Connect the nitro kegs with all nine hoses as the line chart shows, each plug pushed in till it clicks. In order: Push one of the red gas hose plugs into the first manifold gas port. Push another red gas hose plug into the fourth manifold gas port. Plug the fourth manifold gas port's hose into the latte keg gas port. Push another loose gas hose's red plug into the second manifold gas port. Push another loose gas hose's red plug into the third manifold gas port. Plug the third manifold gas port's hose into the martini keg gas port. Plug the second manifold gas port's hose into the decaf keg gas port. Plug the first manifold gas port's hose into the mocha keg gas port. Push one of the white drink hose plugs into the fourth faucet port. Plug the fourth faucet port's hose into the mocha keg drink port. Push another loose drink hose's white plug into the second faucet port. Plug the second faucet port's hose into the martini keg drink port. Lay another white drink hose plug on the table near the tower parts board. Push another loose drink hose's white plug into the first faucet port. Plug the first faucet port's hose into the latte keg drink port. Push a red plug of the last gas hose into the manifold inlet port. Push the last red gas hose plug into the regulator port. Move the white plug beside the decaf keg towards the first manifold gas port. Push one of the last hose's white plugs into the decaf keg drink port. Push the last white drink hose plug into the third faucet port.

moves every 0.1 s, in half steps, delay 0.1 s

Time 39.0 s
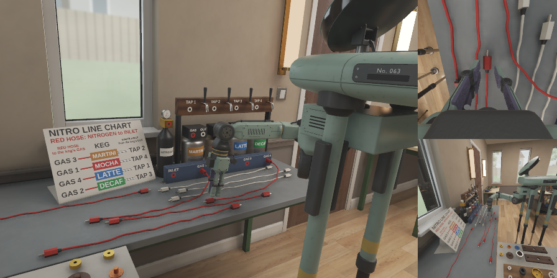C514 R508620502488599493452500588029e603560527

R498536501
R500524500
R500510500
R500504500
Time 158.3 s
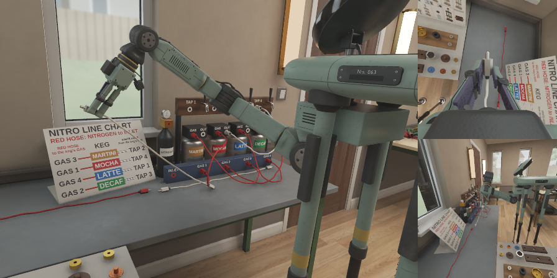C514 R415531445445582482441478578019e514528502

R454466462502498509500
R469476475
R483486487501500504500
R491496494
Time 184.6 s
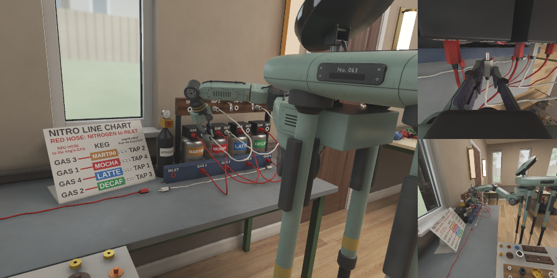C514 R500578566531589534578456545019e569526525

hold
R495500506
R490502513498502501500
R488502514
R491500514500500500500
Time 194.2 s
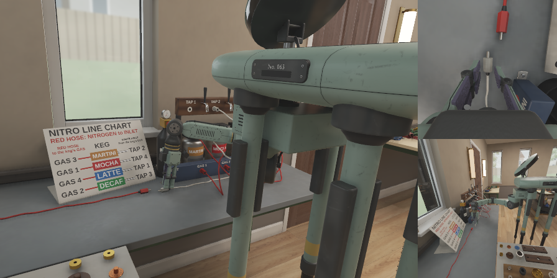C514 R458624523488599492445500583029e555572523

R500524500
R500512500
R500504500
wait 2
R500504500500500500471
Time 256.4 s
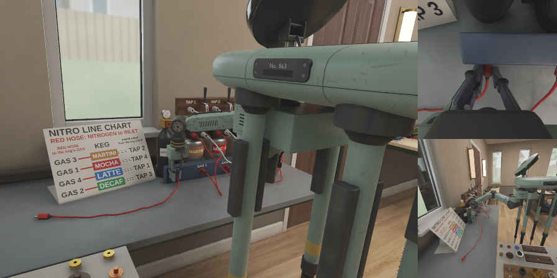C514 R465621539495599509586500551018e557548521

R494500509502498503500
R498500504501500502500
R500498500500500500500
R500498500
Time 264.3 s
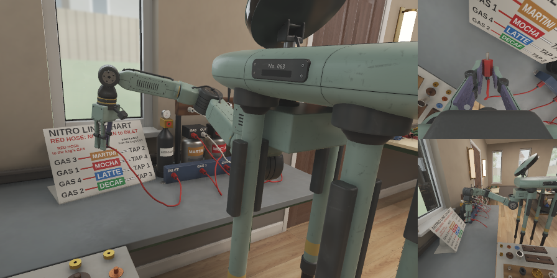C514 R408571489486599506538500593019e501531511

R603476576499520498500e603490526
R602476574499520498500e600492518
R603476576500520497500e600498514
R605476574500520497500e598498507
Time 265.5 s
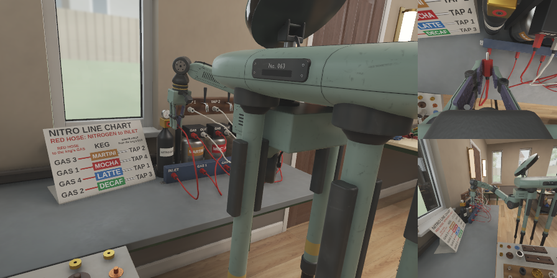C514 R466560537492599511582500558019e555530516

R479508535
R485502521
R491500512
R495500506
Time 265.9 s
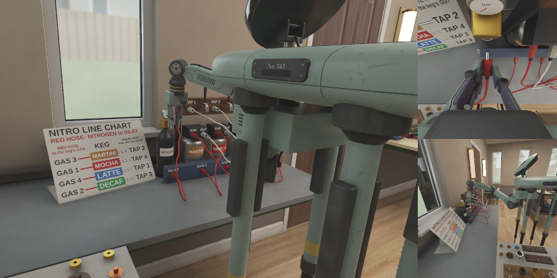C514 R462562546493599511586500550019e549531518

hold
R498500501
hold
R500500500
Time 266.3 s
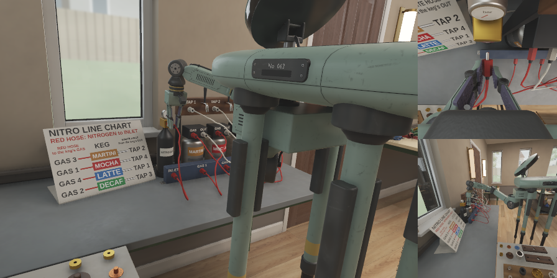C514 R461562547493599512586500550019e548531518

hold
hold
hold
hold
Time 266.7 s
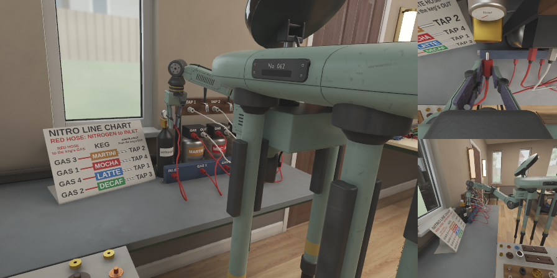C514 R461562547493599512586500550019e548531518

R498502507
R492502513
R491502514e490496500
R492500513
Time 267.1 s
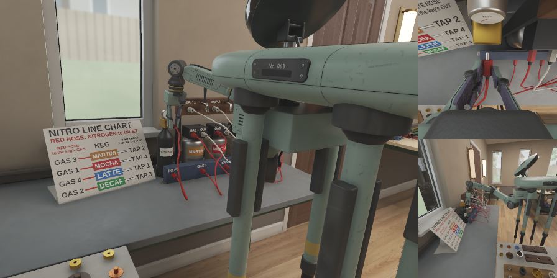C514 R460563548493599511586500550019e547531518

R494498512
R494500512
R494502509503500500500
R496500505
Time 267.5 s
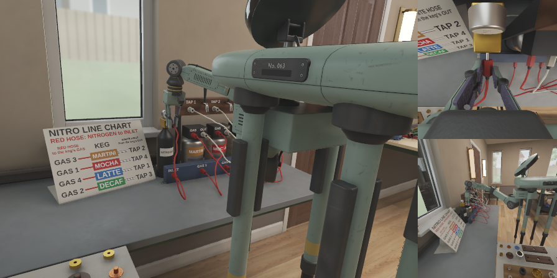C514 R459563551493599511586500550019e545531519

hold
R498502504
hold
hold
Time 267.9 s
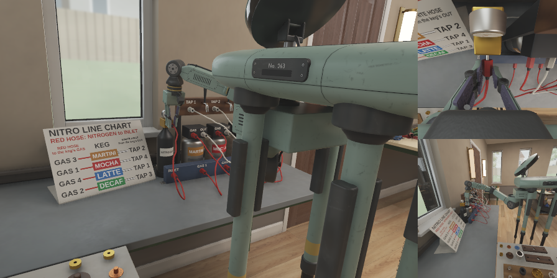C514 R458563551493599512586500550019e545531519

R498502507
R493500510
R490502517504500502500
R487502522
R486504525505500504500
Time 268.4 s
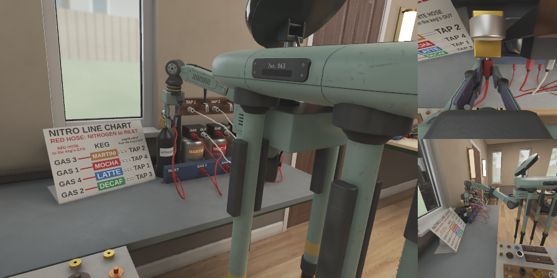C514 R458563552493599513586500551019e544531519

R484504529506500505500
R485504526
R485504526
hold
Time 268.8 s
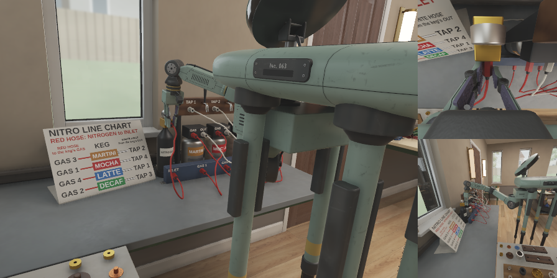C514 R457563554493599512586500551019e542531519

hold
R490504517505502504500
R496502508502502503500
R498500501501502502500e509494496
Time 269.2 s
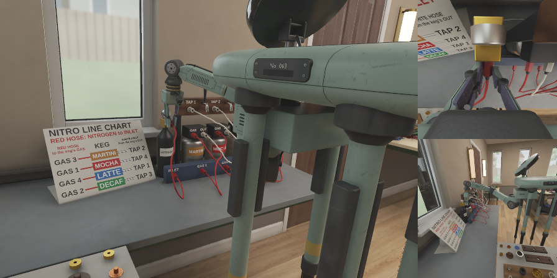C514 R457563554493599512586500551019e542531519

R500500497
R500500497500502500500
hold
hold
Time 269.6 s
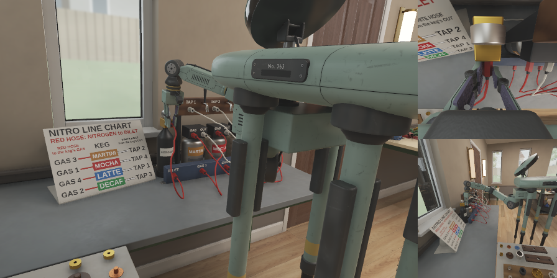C514 R457563554493599512586500550019e543531519

R500500500500500500510
R500498500
R502486496
R506472488
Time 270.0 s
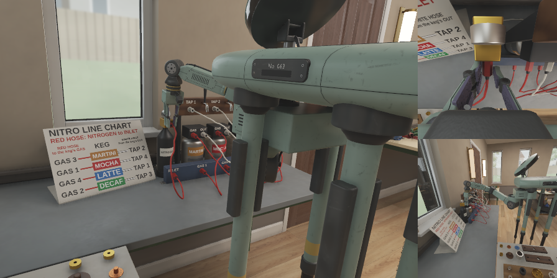C514 R457562554493599512586500551027e543531519

R519462469
R534458445e539478486
R546468424498498501500e557478483
R553482411500494500500e569486482
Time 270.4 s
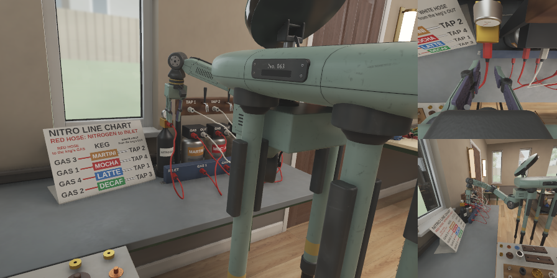C514 R464554542492599512586500551029e551526516

R557492406501484502500e574500483
R560496403502472503500e579512482
R564502405505458504500e580528483
R562506409506450505500e575542487
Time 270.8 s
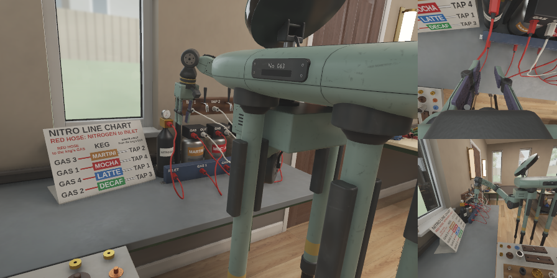C514 R475552525489598514578500563029e563526513

R560506413505448506500e581534478
R555506422503450508500e576522469
R542504436502460506500e557522476
R535504449501468504500e545520480
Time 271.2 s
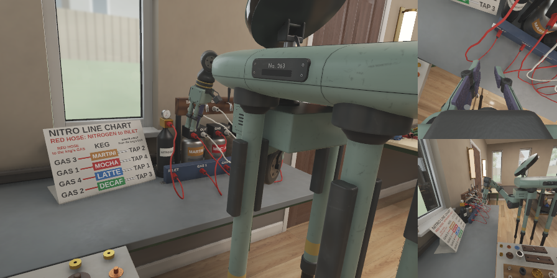C514 R487554507478597513550499587029e580533508

R522504466500478503500e535508479
R513502480498486501500e524498482
R506500491
R500500497
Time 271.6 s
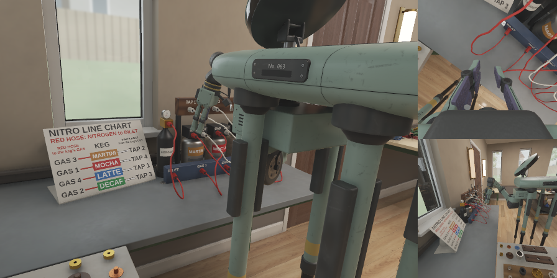C514 R492554501475596510537500593029e588535503

hold
hold
hold
B500498500
B500496500
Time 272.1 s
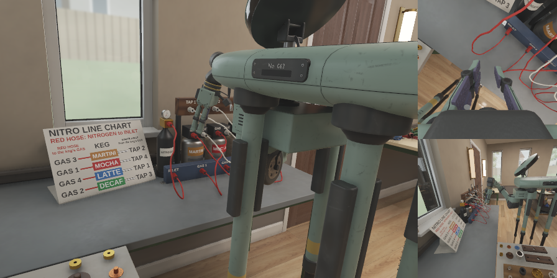C514 R491554501475596510537500593029e588535503

B500495500
B500493500
B501490500
B501487500
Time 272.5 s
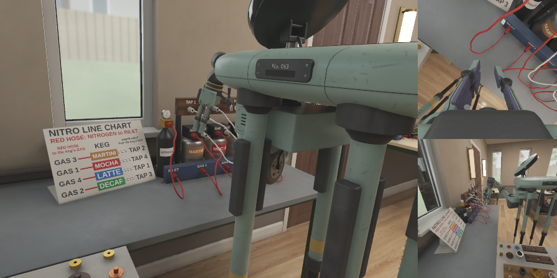C514 R494554502475596510537500593029e590535504

B501485500
B500483500
B501481500
B501479500
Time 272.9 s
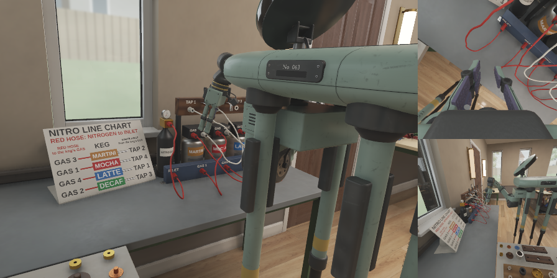C514 R499554506475596510537500593029e595535508

B501478500
B501476500
B501473499
B501471499
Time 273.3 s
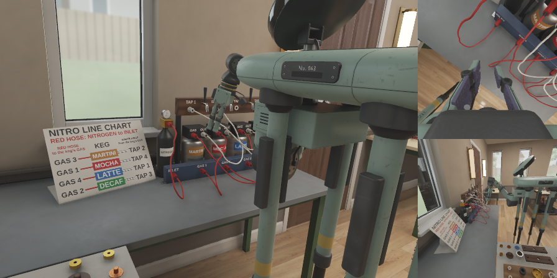C514 R508554511475596510537500593029e603535513

B502469500
B502468500
B502467500
B501465500
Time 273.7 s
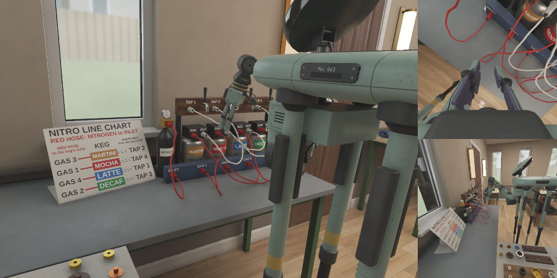C514 R519554519475596510537500593029e614535520

B501463500
B502462499
B502461500
B502460500
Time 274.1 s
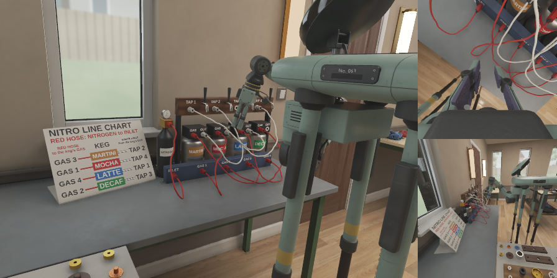C514 R533554528475596510537500593029e628535529

R502500499 B502459500
B502458499
B502456500
B502455500
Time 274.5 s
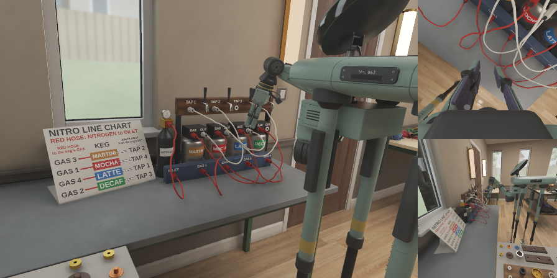C514 R548554537475596510537500593029e643535538

B502454500
B502455499
B502454499
B502454500
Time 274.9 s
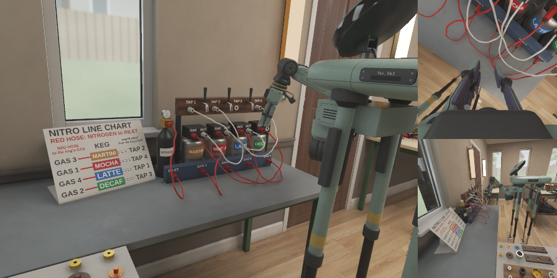C514 R565554548475596510538500593029e659535549

B502454500
B502453500
B502453500
B502453500
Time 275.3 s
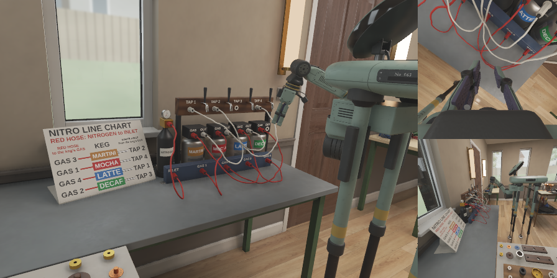C514 R582554559475596510538500593029e676535560

B502454499
B503453499
B503455500
B502456500
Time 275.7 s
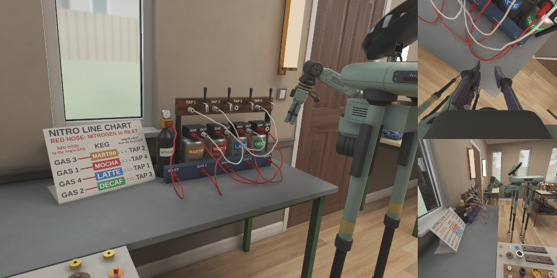C514 R599554570475596510538500593029e693535571

B502456500
B502456500
B502457500
B502459499
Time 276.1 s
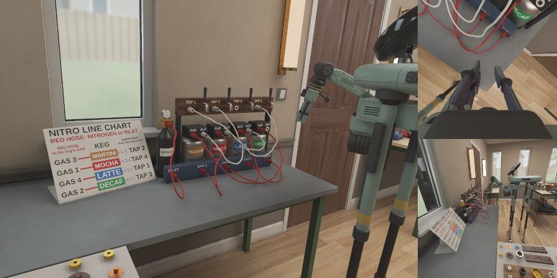C514 R615554581475596510538500593029e710535581

B502460499
B501460500
B501461500
B502463500
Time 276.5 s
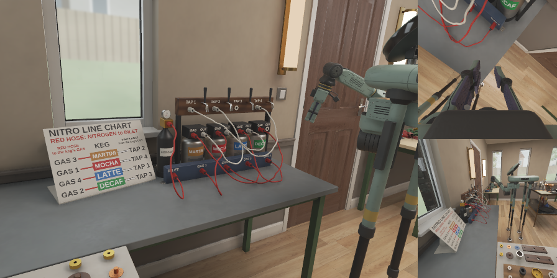C514 R632554591475596510538500593029e728535593

B502464500
B502466500
B501468499
B501471499
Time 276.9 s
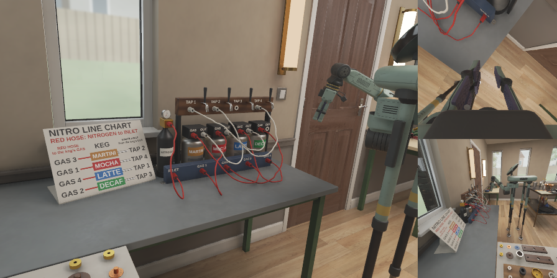C514 R643554598475596510538500593029e738535599

B501471500
B502473500
B502475500
B501477500
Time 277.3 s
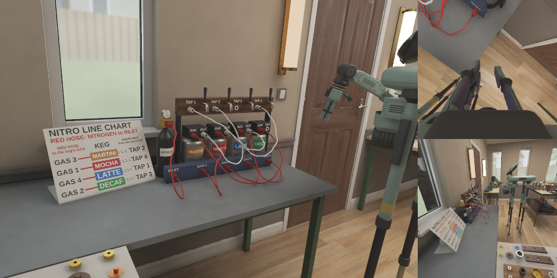C514 R653554605475596510538500593029e748535606

B501479500
B501481500
B501483500
B500486500
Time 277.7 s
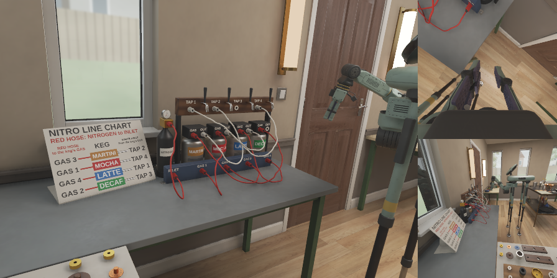C514 R660554610475596510538500593029e756535611

B500488500
B500490500
B501492500
B501495500
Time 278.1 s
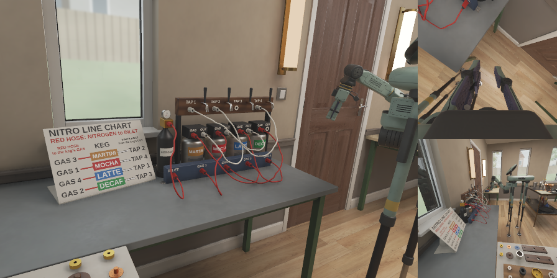C514 R665554612475596510538500593029e761535614

B500497500
hold
hold
hold
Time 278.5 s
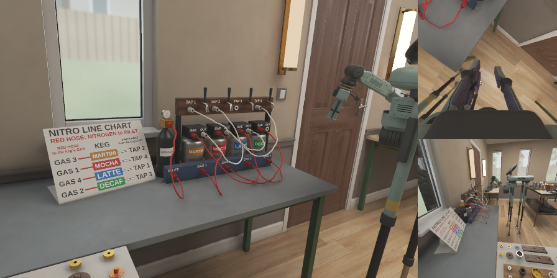C514 R666554613475596510538500593029e762535615

R488510511500496500500
R475520523500492500500
R456536542500486503500
R438548558500482503500e460534540
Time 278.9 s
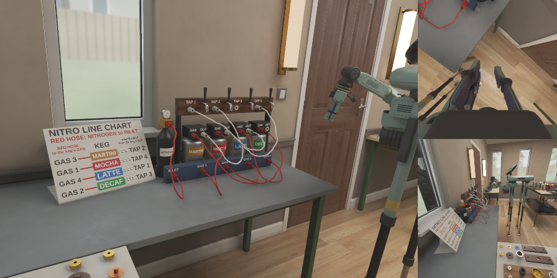C514 R662557617474596509534500594029e760536617

R429556565500478503500e449536542
R425560570501476504500e444540542
R423562571501476504500e444544539
R427560569501478504500e443542534
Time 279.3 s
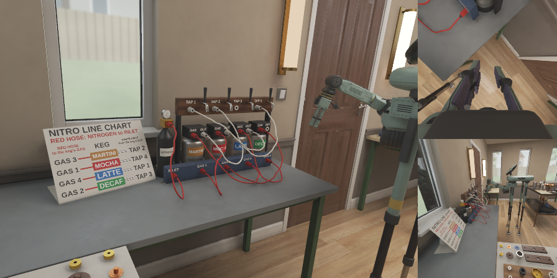C514 R647569631471596503518502598029e749544626

R427560569501478504500e441542531
R423560571501476504500e434538529
R423560571501476504500e433536524
R423562571501476504500
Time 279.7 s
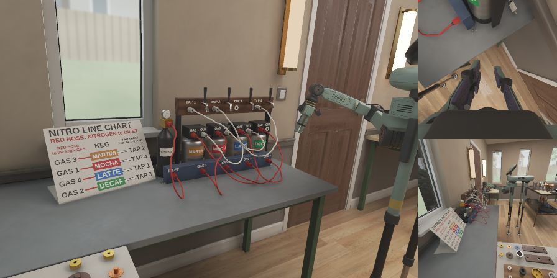C514 R631582646469595497501503600029e736553633

R423564571502476506500
R425564573502474506500
R426562572504474505500e417530509
R426562567504474505500e414520504
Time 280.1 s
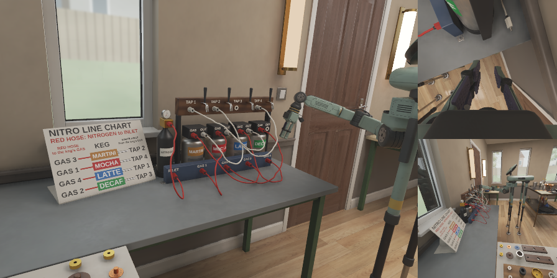C514 R614596661467594490482504598029e719561637

R422562560505474506500e407520499
R421558551504474505500
R417552536504476505500
R419544518504480505500
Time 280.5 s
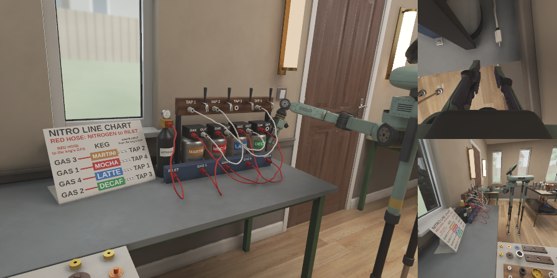C514 R598609673467593485462502593029e697566636

R421536504502484503500
R428526496501488502500
R442518493501492502500
R464510495503496500500
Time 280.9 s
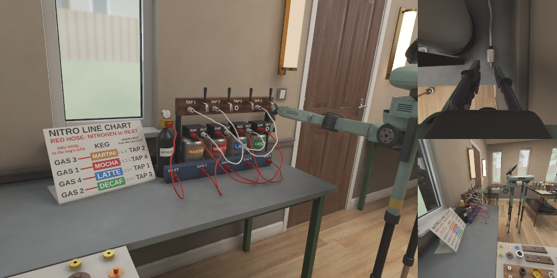C514 R581617673468593481452501587029e671567628

R480506497503498500500
R490502500501498502500
R496500501
hold
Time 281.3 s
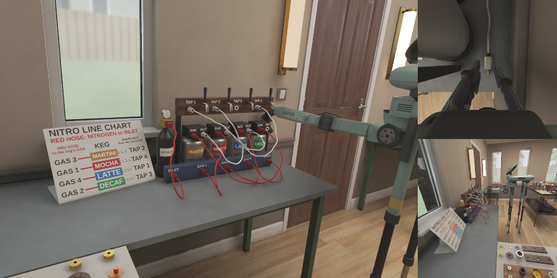C514 R578618673468593481450500587029e668567627

hold
hold
R496512498
R489524496
R485536493
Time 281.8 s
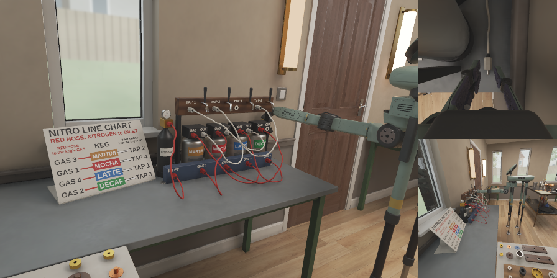C514 R578618672467593481450500587029e667567626

R484540495500498500500
R488534494
R491522494
R497510500
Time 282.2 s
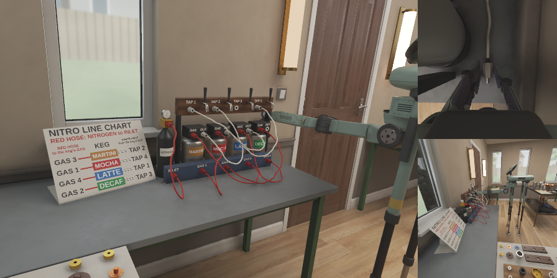C514 R574626671468593480449501586029e663570624

hold
hold
R497504500500500500471
hold
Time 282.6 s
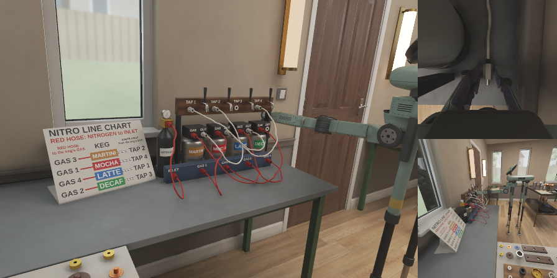C514 R574627671468593481449501586029e662570623

hold
hold
R500504503
hold
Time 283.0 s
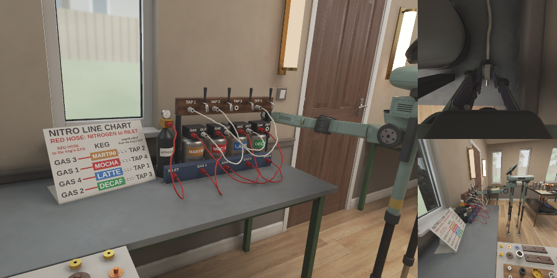C514 R574627670468593480449501586020e662570623

hold
hold
R502496503
R508480507
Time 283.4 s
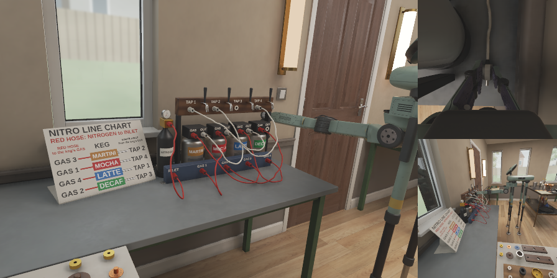C514 R574627670468593480449501586019e662570623

R521458512501504502500
R539438519502508499500e558472532
R563442525500514497500
R585456531501524494500
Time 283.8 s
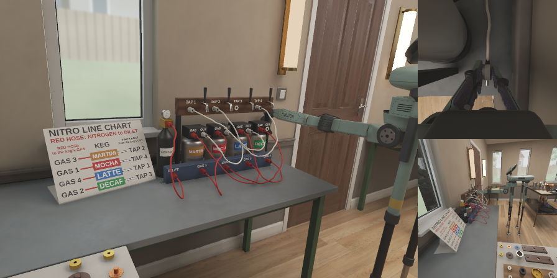C514 R578619673467593483452499588019e669567627

R602468524501536492500
R610474504501546492500
R605478470502552489500e640492521
R592482437499554488500e624482510
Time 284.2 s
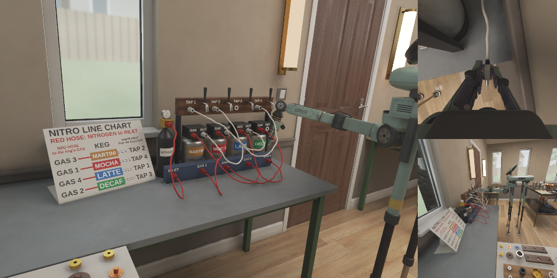C514 R599611677469595493476499597019e695566636

R576482411499552488500e598480502
R562484402497548490500e576478496
R557484398494548489500e560472493
R556486397494548489500e547474493
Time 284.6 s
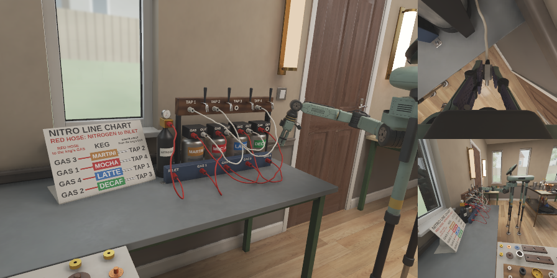C514 R616607660475597505514499599019e718562637

R550484396494546489500e532474493
R548482390494544492500e522472493
R542482392494540492500e514472495
R534480391494538492500e500470497
